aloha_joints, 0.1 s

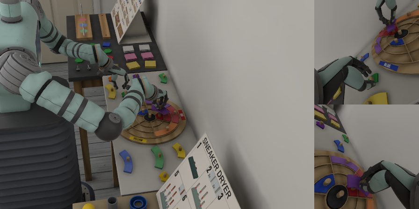R joints 56 32 -64 90 46 -57 60, 535 -8 74, 10 10 -99, 84 52 14, 5, tips 13 30 104, 20 48 105, 5 47 105. L joints 18 37 -40 127 40 -111 98, 391 168 68, 1 -1 -100, -99 -14 0, 18, tips 12 -24 105, 20 -55 105, 5 -55 105. Torso joints 283. Base. Camera 244 -1246 1051, 17 78 -61, 98 -20 3
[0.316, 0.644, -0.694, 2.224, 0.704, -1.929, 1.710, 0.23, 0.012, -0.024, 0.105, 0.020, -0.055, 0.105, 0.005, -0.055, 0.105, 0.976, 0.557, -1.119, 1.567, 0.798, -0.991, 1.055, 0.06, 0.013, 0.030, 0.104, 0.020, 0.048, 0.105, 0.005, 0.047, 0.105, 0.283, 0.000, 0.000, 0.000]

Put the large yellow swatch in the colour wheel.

[0.189, 0.699, -0.631, 2.291, 0.679, -1.976, 1.810, 0.23, 0.012, -0.024, 0.105, 0.020, -0.055, 0.105, 0.005, -0.055, 0.105, 1.030, 0.457, -1.176, 1.442, 0.833, -0.838, 0.887, 0.00, 0.013, 0.034, 0.103, 0.019, 0.045, 0.104, 0.005, 0.046, 0.104, 0.283, 0.000, 0.000, 0.000]
